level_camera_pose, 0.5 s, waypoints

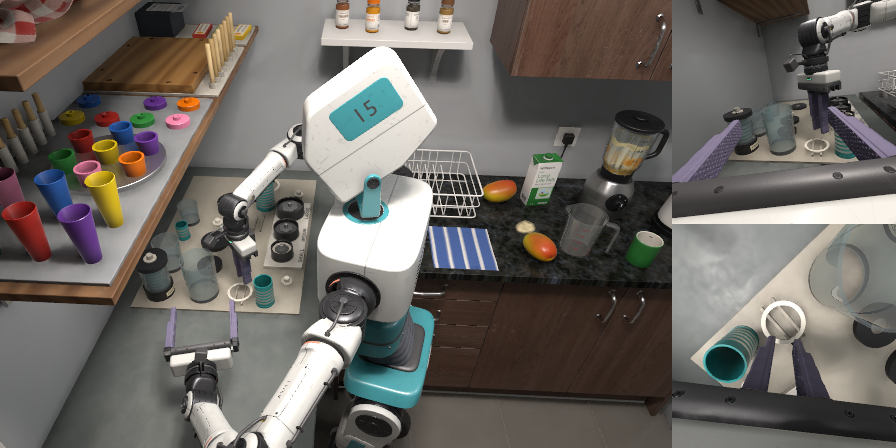R -260 1034 1000, 0 100 1, -62 -1 79, 26. L -313 917 770, -19 0 98, 98 0 19, 128. Base. Camera 1105, 1 64 77, 100 -1 0
R435758500500600501438499579026 L422729443481500598598500519128 B500500500

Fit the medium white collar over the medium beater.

R432762496500600501438499579026
